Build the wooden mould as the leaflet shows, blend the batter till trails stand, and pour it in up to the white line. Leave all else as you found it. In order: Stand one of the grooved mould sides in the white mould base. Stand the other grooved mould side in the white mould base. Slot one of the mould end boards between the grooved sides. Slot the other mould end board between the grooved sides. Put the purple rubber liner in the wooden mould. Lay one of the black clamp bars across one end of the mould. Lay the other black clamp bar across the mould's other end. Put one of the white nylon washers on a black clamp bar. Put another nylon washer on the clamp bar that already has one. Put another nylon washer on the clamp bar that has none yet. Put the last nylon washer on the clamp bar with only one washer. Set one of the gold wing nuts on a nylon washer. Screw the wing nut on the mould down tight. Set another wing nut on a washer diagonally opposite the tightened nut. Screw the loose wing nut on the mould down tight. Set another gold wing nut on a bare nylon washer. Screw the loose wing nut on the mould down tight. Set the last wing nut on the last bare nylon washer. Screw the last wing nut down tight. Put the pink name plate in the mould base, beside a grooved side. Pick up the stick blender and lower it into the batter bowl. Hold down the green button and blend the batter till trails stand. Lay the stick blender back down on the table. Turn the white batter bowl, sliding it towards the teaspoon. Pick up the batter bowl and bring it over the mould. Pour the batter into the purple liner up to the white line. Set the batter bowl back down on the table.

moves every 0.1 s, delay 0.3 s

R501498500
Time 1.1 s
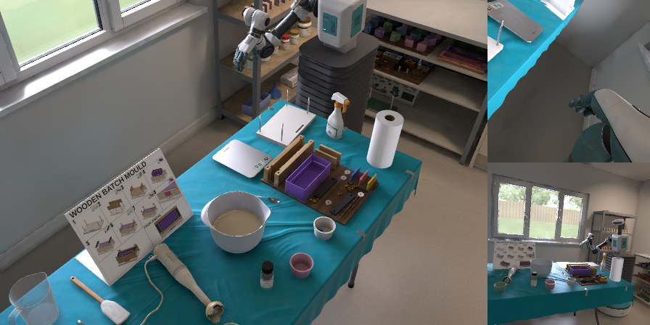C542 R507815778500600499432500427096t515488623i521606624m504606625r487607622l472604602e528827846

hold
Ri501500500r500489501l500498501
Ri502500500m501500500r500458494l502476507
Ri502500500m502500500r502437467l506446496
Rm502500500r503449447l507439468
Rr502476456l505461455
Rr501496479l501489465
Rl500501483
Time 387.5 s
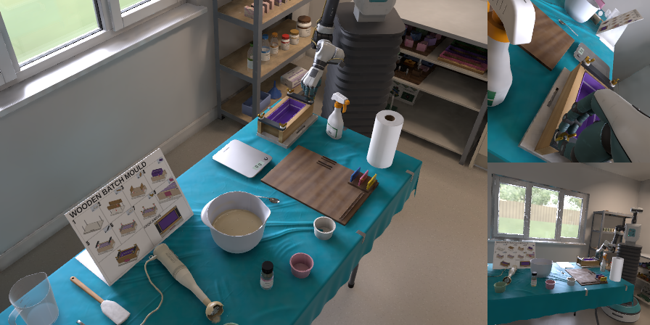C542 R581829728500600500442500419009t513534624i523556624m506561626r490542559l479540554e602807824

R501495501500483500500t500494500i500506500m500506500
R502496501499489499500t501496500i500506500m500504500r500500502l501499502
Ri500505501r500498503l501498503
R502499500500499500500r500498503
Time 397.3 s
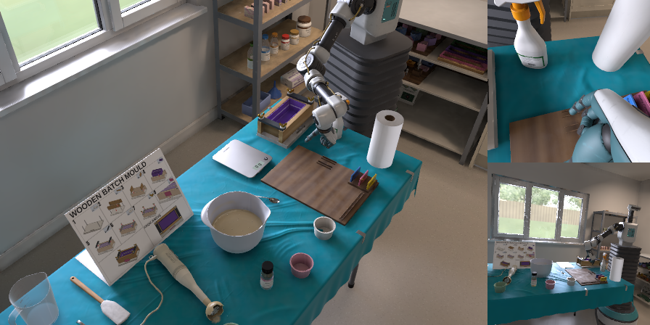C542 R581827639456586526589536529054t515500624i515594625m506543574r490540566l478539559e572772700

B534487552
B528489544
B521491533
B514494522
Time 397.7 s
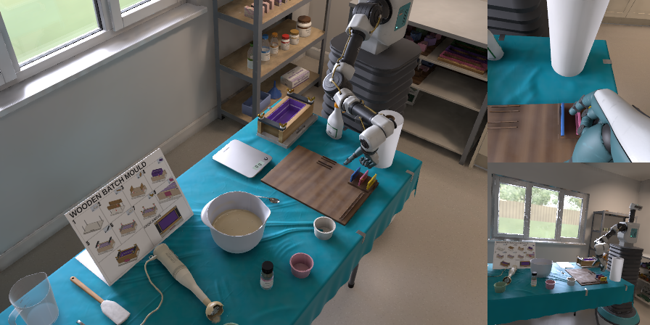C542 R614827608452586517581537546054t515500624i515594625m506543574r490540566l478539559e595772666

hold
hold
hold
hold
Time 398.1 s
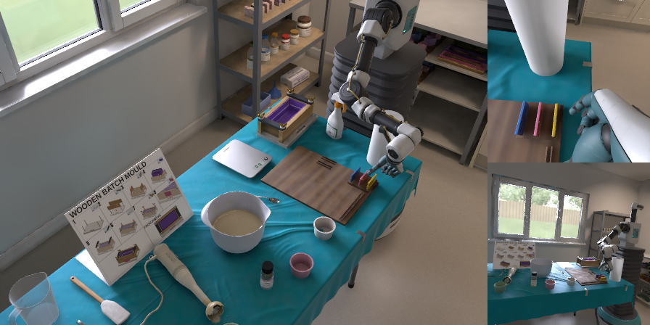C542 R631827597451586513577537553054t515500624i515594625m506543574r490540566l478539559e608772650

hold
hold
hold
hold
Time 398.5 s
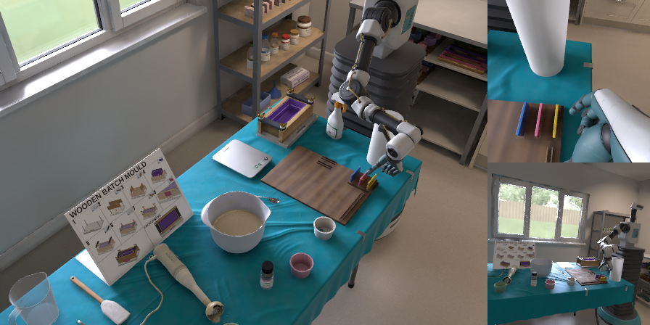C542 R630826598451586512577536552054t515500624i515594625m506543574r490540566l478539559e609772650

hold
R498500505500498498500
R497503508501496495500
R493508514503493491500
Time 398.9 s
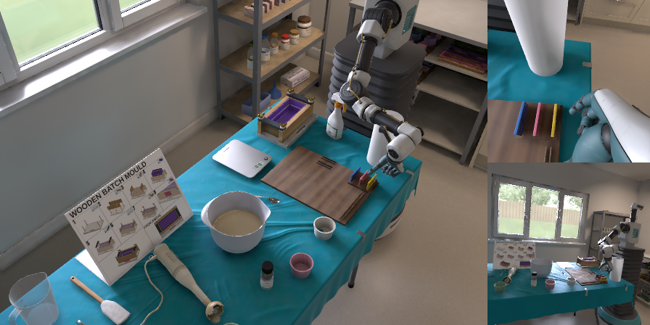C542 R630827597451586513577536552054t515500624i515594625m506543574r490540566l478539559e609772650

R490512518504490488500
R488516522506487486500
R488517523506486485500
R489517523507487485500
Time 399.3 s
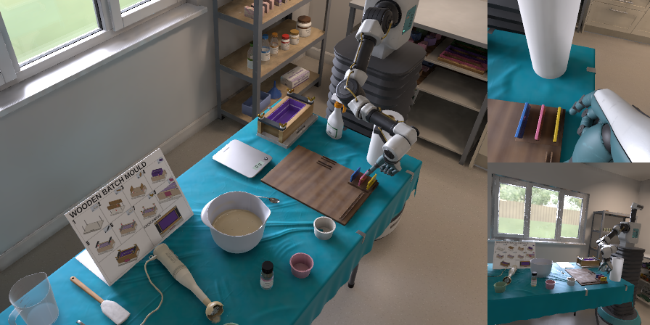C542 R629829601457589512576529558054t515500624i515594625m506543574r490540566l478539559e605771651

R489515521507488486500
R492512517506491490500
R495507512504494494500
R498503506502497497500
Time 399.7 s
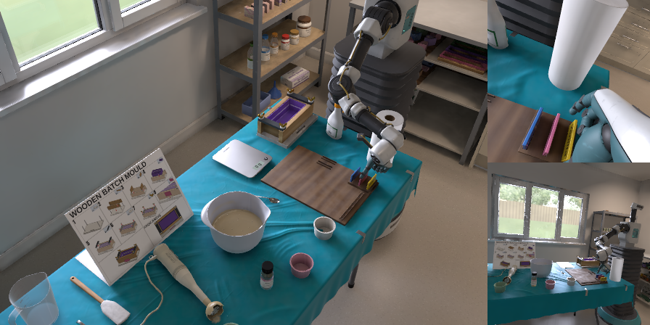C542 R624837609473595513568509573054t515500624i515594625m506543574r490540566l478539559e597768654

hold
R501498501
hold
hold
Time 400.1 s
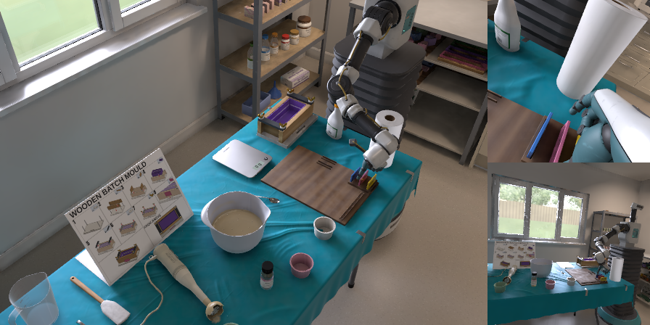C542 R623840613480597516562500578054t515500624i515594625m506543574r490540566l478539559e596769655

hold
R500500501
R501503501500499500500
R501507500
R501510500
R500512500
R500511501
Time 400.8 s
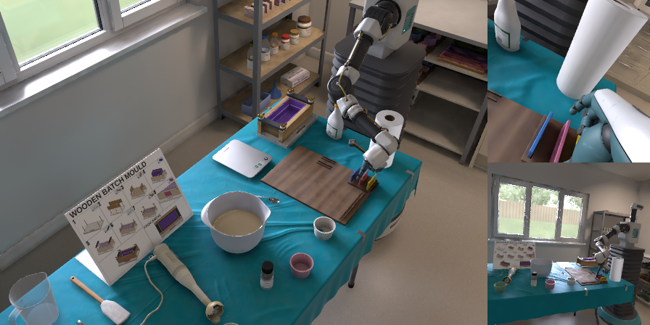C542 R623841613480597516562500578054t515500624i515594625m506543574r490540566l478539559e597770655

R501508501
R501504501
hold
R500499502
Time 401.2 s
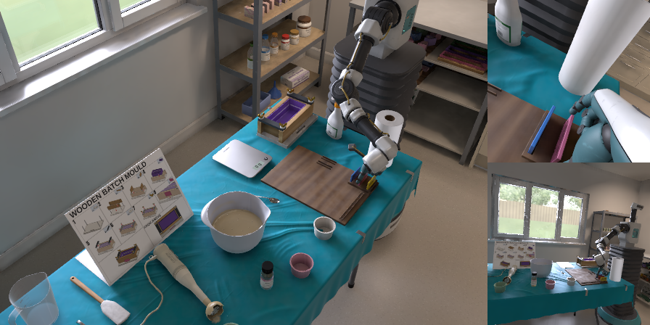C542 R623846612480597516562500579054t515500624i515594625m506543574r490540566l478539559e601774655

hold
Rt500506500i500495500
hold
Ri500495500
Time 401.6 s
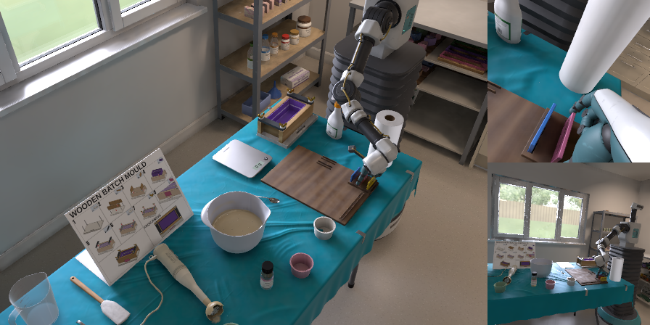C542 R623847612480597516562500579054t515500624i515594625m506543574r490540566l478539559e603775655

Rt500505500i500495500
Rt500505500i500495500
Rt500501500i500499500
Rt500506500i500494500m500500499r500500499
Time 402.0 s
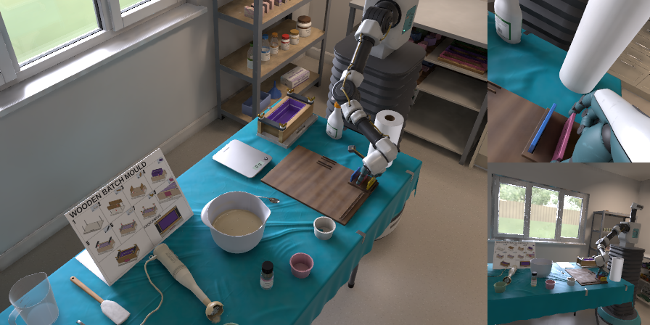C542 R623847612480597516562500579046t515505624i515590625m506543574r490540566l478539559e602775655

Rt500511500i500489500m500500497r500500497l501500498
Rt500514500i501486500
Rm500500497r500500497l501501497
Rt501515500i501486500m500500497r500500497
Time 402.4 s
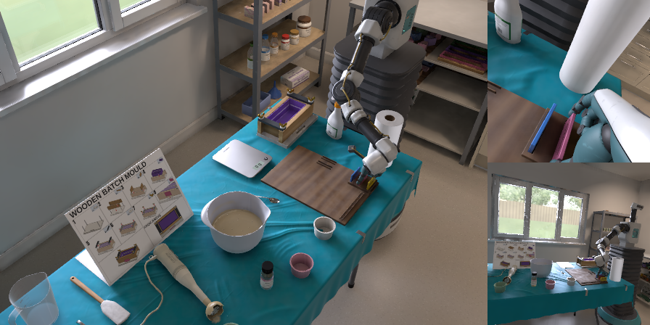C542 R623847612480597516562500579045t515506624i515588625m506543574r490540566l478539559e602775655

Rm500500497r500500497l500500498
Rt501514499m500500497r500500497l500500498
hold
Rm500500497r500501497l500501498
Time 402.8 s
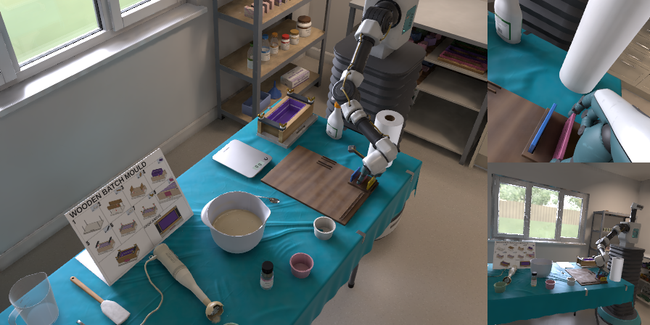C542 R623847612480597516562500579043t515507624i515587625m506544570r490540563l479540556e602775655

hold
R501495501m500500497r500501497l500501498
R500490501500499500500
R498479502
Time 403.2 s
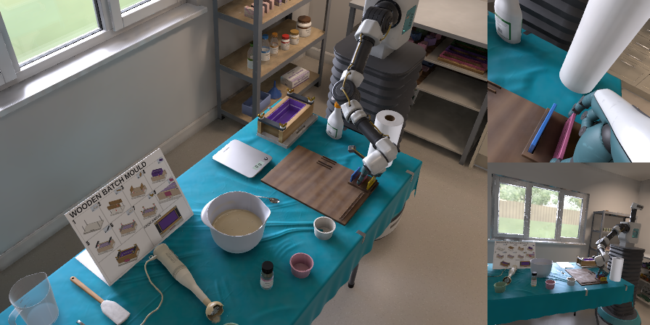C542 R623847612480597516562500579043t515507624i515587625m506544567r490541559l479541554e602775655

R496469503500498500500m500501498r499501499l500501499
R490459505499496500500
R486457507500493500500
R486464508500493500500
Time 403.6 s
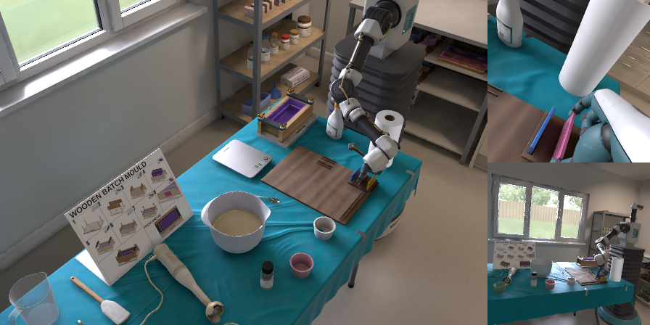C542 R622843612480597516561500579043t515507624i515587625m506544564r490541557l478541552e600773655

R490476506501495500500
R495487504
hold
hold
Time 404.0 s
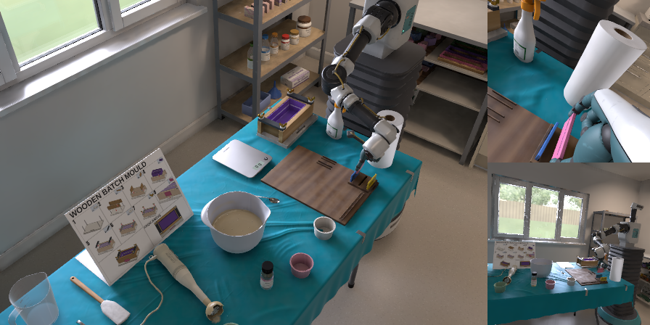C542 R617829614478597513554501584043t515507624i515587625m506545563r490542556l478542551e588757653

hold
hold
B495502499
B486506497
B474511494
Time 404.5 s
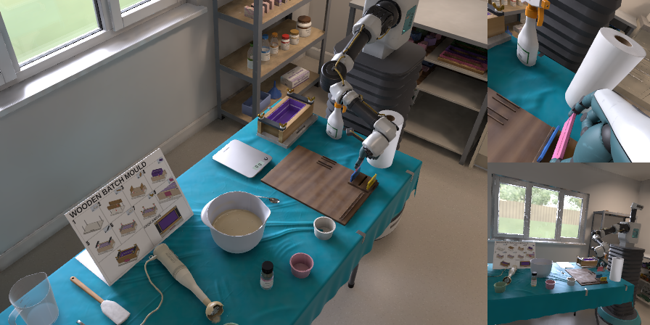C542 R617827615478597514553500585043t515507624i515587625m506545563r490542556l478542551e586752652

B465515492
B456519490
B449522489
B443525488
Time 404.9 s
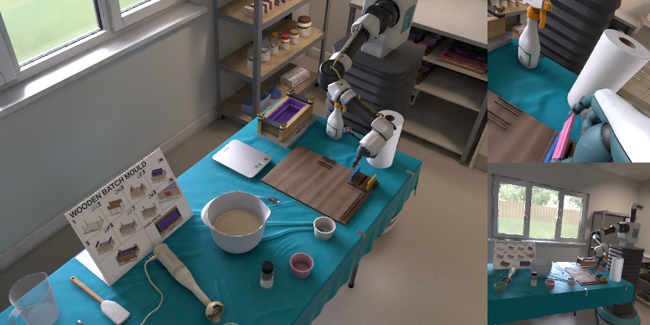C542 R614828619478596515554499584043t515507624i515587625m506545563r490542556l478542551e583752658

B439527487
B437528486
B437527486
R500498502 B439527486
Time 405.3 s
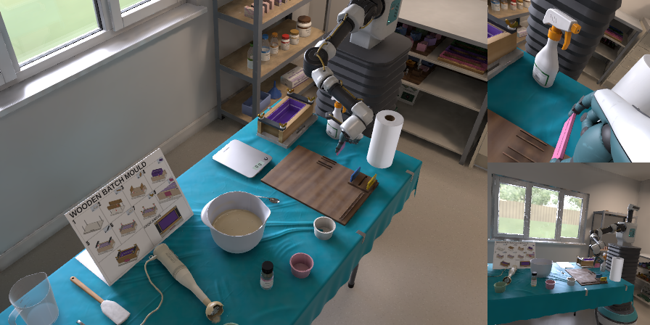C542 R601827639479597515556500583043t515507624i515587625m506545563r490542556l478542551e570751681

B441526487
B447523488
B453520489
B462517491
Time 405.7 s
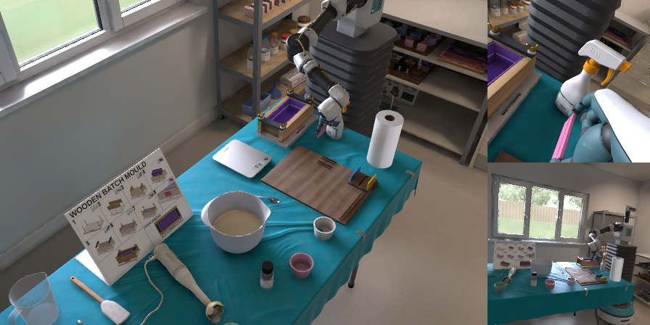C542 R583827671480597516560500580043t515507624i515587625m506545563r490542556l478542551e556752710

B471513494
B481508496
B491503498
hold
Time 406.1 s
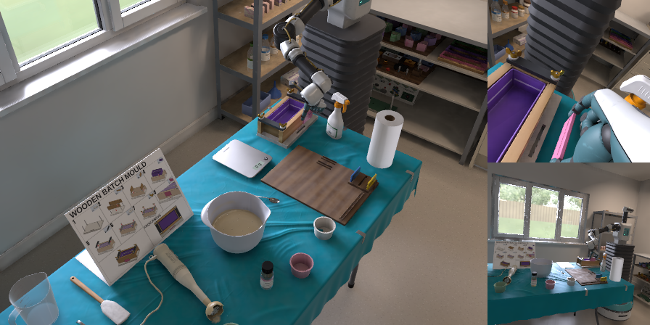C542 R571827694480597516563500578043t515507624i515587625m506545563r490542556l478542551e545753734

hold
hold
hold
hold
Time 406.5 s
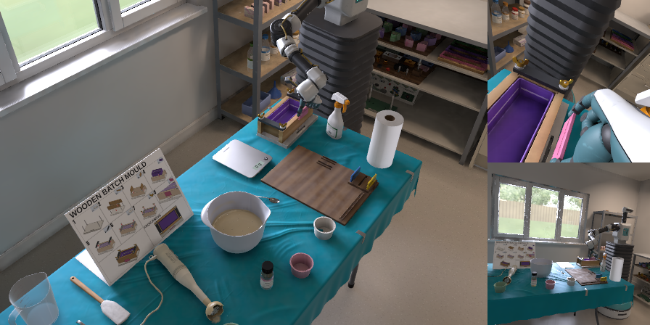C542 R568827699480597516563500578043t515507624i515587625m506545563r490542556l478542551e543753740

hold
hold
hold
hold
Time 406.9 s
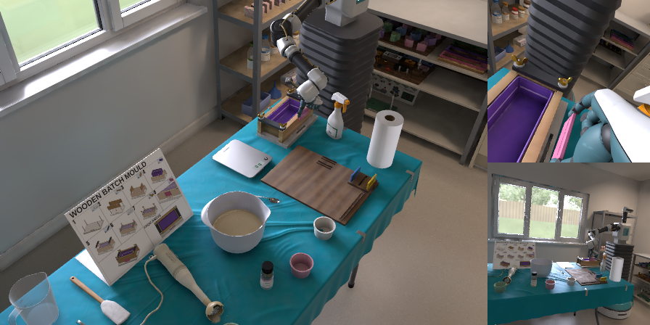C542 R569827699480597516563500578043t515507624i515587625m506545563r490542556l478542551e542752739

R499503502500499500500
R496509504500498500500
R493518505500497500500
R493524505499497500500
